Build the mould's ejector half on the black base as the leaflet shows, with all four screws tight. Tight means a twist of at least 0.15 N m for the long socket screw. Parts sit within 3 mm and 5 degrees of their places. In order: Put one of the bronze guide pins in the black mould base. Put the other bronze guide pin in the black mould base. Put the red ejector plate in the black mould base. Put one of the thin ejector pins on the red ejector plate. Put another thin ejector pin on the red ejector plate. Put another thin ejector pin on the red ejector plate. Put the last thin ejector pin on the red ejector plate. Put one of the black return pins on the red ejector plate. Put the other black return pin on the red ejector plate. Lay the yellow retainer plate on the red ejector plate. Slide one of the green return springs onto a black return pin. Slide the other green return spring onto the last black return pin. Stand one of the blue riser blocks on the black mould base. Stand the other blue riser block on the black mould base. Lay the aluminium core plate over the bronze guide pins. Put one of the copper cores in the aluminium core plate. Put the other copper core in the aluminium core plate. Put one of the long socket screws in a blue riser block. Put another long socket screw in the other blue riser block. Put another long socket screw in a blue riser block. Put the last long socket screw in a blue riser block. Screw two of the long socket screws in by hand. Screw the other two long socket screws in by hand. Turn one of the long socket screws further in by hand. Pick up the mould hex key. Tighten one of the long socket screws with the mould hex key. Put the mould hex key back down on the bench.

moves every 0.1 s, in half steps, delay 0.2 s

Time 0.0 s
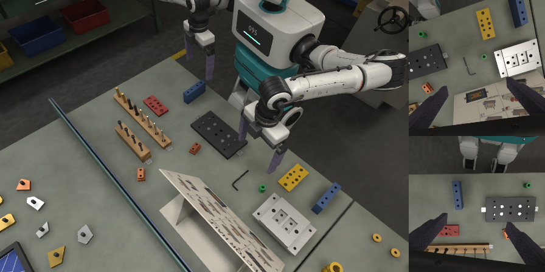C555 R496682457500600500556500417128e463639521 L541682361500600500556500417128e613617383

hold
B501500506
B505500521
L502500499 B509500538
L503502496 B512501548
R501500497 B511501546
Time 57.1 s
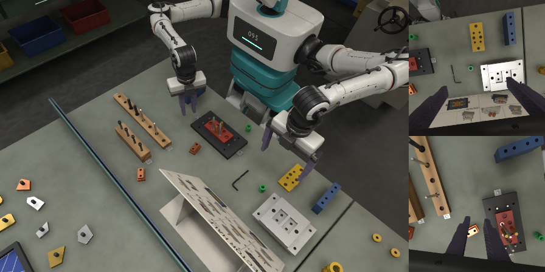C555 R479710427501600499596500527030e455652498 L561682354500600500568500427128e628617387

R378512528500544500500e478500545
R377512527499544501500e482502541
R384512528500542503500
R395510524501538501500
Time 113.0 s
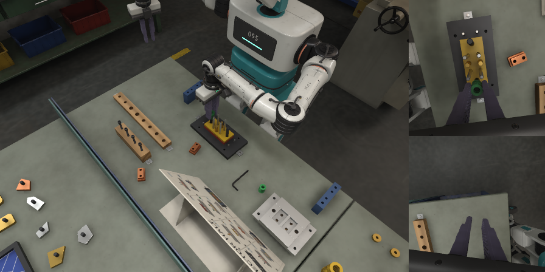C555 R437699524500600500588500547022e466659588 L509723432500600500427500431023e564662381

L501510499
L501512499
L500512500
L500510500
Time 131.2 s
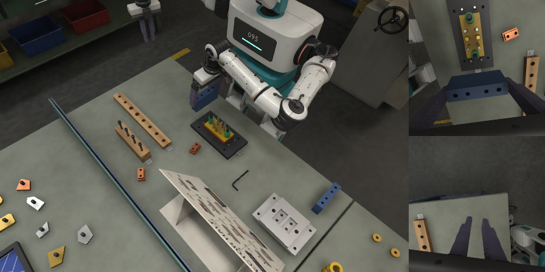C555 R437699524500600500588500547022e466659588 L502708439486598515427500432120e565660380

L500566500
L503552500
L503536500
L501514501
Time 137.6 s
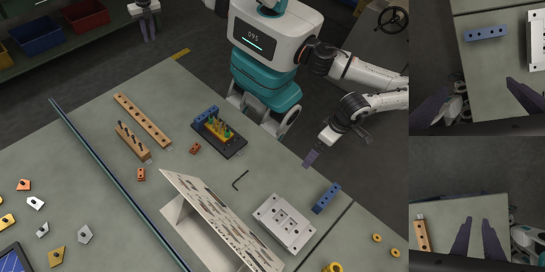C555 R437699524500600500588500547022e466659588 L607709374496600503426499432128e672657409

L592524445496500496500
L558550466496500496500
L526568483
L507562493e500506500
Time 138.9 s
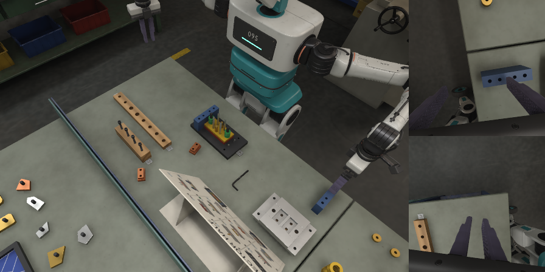C555 R435699522500600499588501547022e462659585 L624724361499600500427499432128e673656415

B532500499
B516500500
L503498503
hold
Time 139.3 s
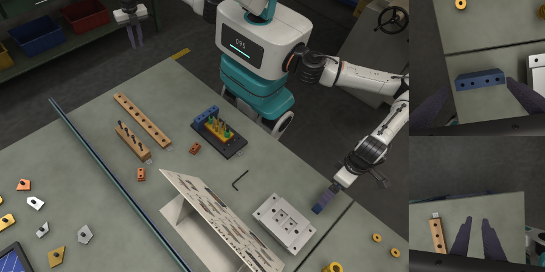C555 R423700511500600500588500547022e452659576 L612724349500600500426500432128e663656405

hold
hold
hold
hold
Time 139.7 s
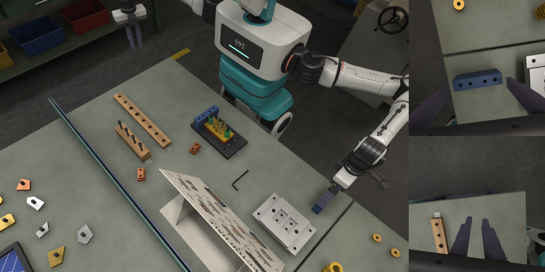C555 R424699512500600500588500547022e453659576 L612724350500600500426500432128e663656405

L500516497500498500500
L498532496500496500500
L500538497
L501538499
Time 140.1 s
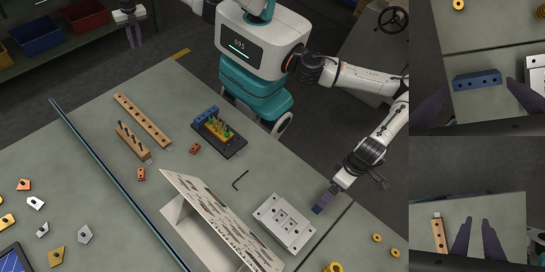C555 R424699512500600500588500547022e453659576 L612727349500600500427500432128e663656405

L500534500
L500528500
L500516500
hold
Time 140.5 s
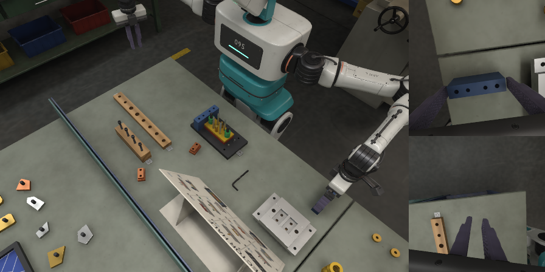C555 R424699512500600500588500547022e453659576 L612734349500600500428500431128e663655404

hold
L500500500500500500460
L500500500500500500460
L500500500500500500460
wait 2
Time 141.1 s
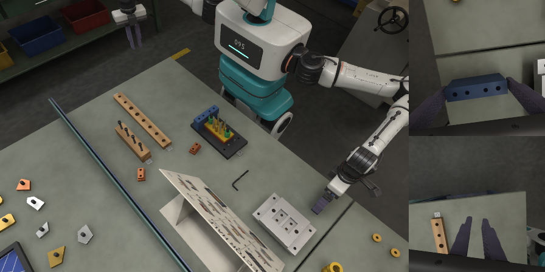C555 R424699512500600500588500547022e453659576 L612736349500600500428500431128e662655404

L500500500500500500490
L500500500500500500490
L500500500500500500490
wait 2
L500474500
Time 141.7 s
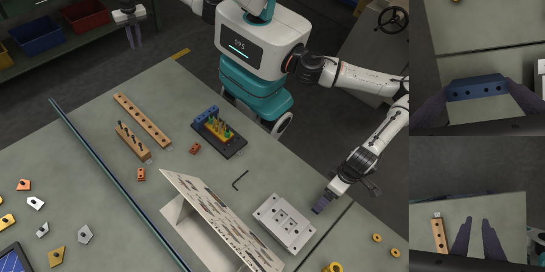C555 R424699512500600500588500547022e453659576 L612736349500600500428500431120e663655404

L496448502
L479424511e500508500
L459410528
L428426548
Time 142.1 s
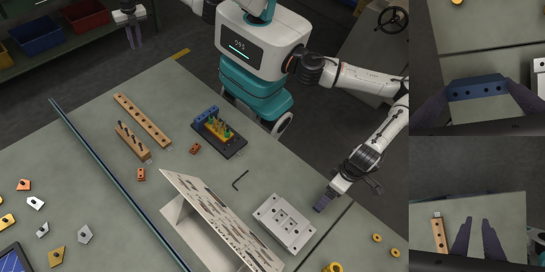C555 R424699511500600500588500547022e453658576 L611728350500600501428501431120e663656404

L405450565
L391464574
L391464577e461512430
L392464576e445516414
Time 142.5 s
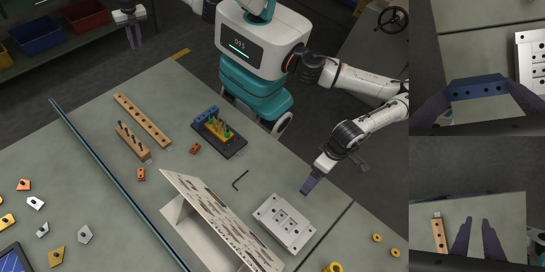C555 R424699511500600500588500547022e453658576 L593717363500600500428500431120e659656397

L392464576e425516401
L391464574
L391466577
L390464576
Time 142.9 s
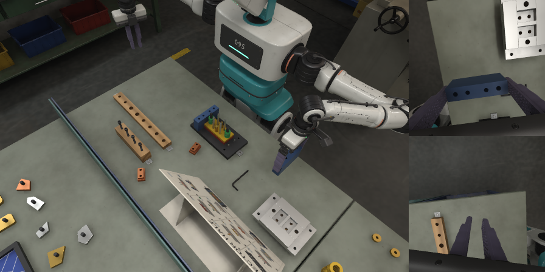C555 R424699511500600500588500547022e452659576 L570711380501600500428500431120e643659377

L391464577501502501500
L392464576
L394468574
L409484566e362470487
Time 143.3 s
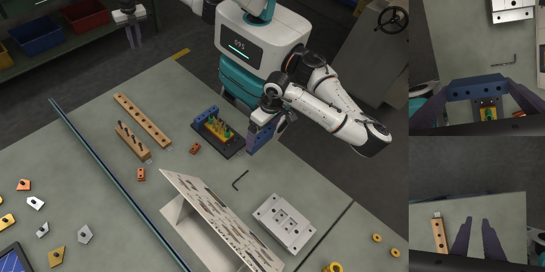C555 R424699511500600500588500547022e452659576 L547705396501600500427501431120e608658359

L427504552e404468500
L458532529e453490501
L484556509
L499568501
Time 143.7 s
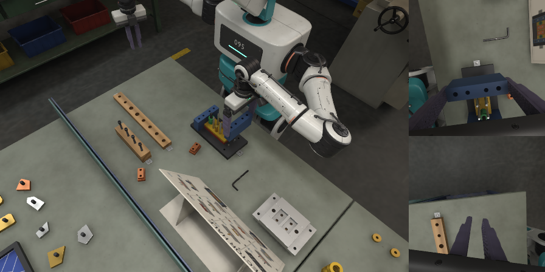C555 R424699512500600500588500547022e452659576 L531708408501600500427500431120e585655358

L500566500
L500552500
L500536500
L500514500
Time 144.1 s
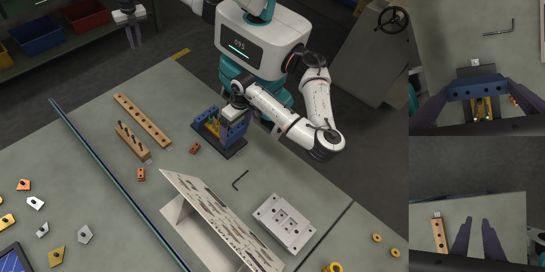C555 R424699511500600500588500547022e453659576 L531723408500600500427500431120e586663357

hold
hold
hold
hold
hold
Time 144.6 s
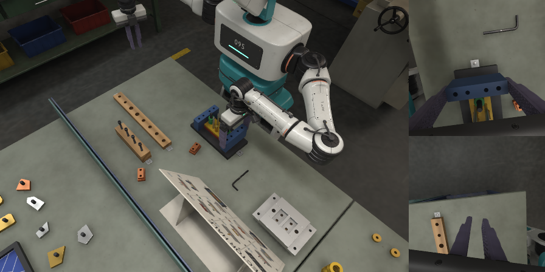C555 R424699511500600500588500547022e453659576 L531726408500600500427500431120e587664357

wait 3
L500492503
L498496506
L495498509500502500500
L493498507
L496498504
L499498501
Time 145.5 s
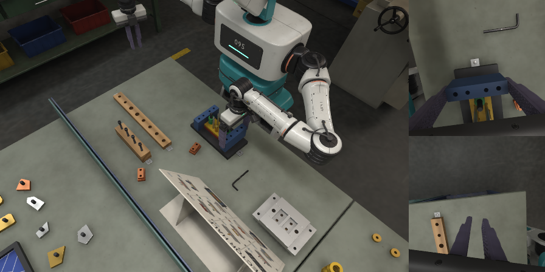C555 R424699511500600500588500547022e453659576 L530727409500600500427500432120e585665357

L500500503
L500500503
L501500501
L501500501
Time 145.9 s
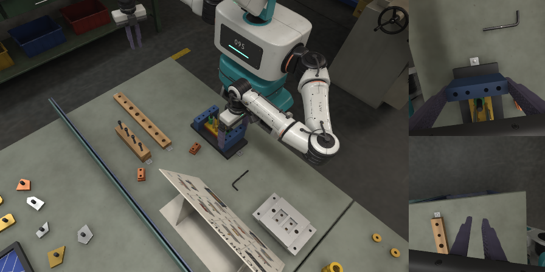C555 R424699511500600500588500547022e453659576 L530729409500600500427500432120e584666358

L501502501
L501502501
L501498501
hold
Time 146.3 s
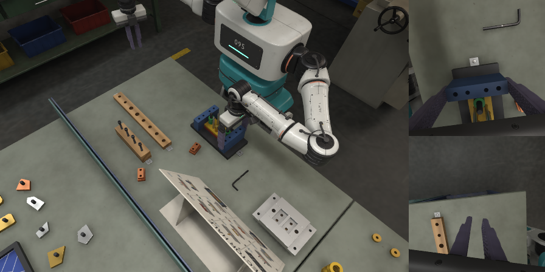C555 R424699511500600500588500547022e453659576 L530731409500600500427500432120e585667358

hold
L501504501499500499510
hold
hold
hold
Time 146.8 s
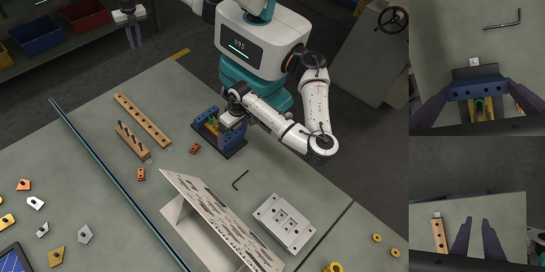C555 R424699512500600500588500547022e453658576 L530731409500600500427500432120e584667358

hold
L500500500
L500486500
L500462500
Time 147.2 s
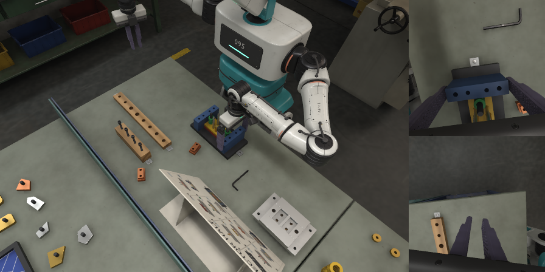C555 R424699512500600500588500547022e453659576 L530732410500600500427500432128e584668358

L500438500
Re500502500 L500424500e496454499
L502420494
L509422484
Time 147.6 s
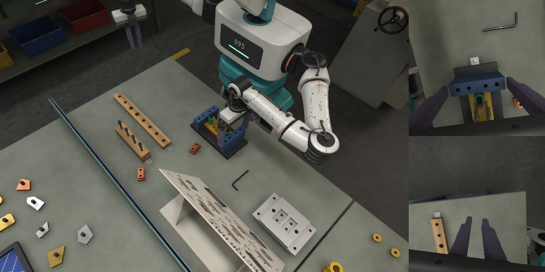C555 R424699512500600500588500547022e453659576 L530722409500600500427500432128e583661357

L522444458
L538480421
L551506398
L555516391
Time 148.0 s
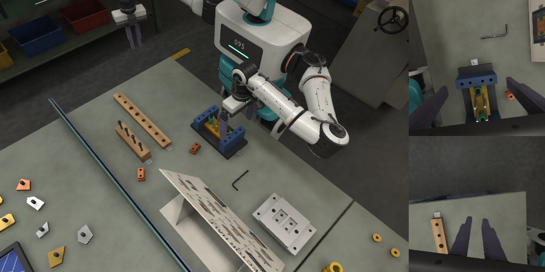C555 R424699512500600500588500547022e453659576 L533708403500600500427500432128e594656357

L555518391
L556518389
L556518389
L556518389
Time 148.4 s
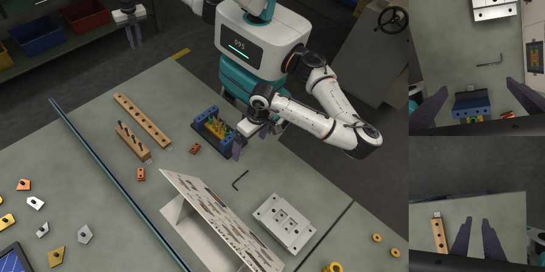C555 R424699512500600500588500547022e453659576 L545711379500600500427500432128e618660362

L553516389
L553516389
L554518388
L554518388
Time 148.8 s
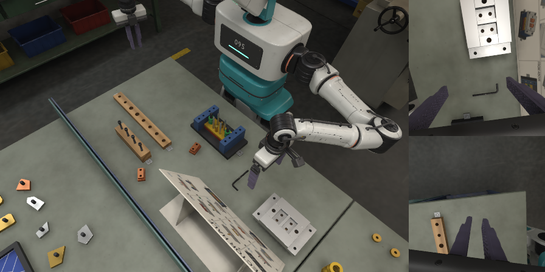C555 R424699512500600500588500547022e453659576 L556715355500600501427500432128e630661367

L549526399
L539536417
L526544443
L511542472
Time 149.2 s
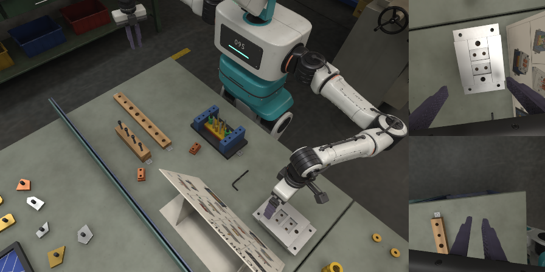C555 R424699512500600500588500547022e453659576 L567719332500600501427500432128e632662369

L502530491
L499514499
hold
hold
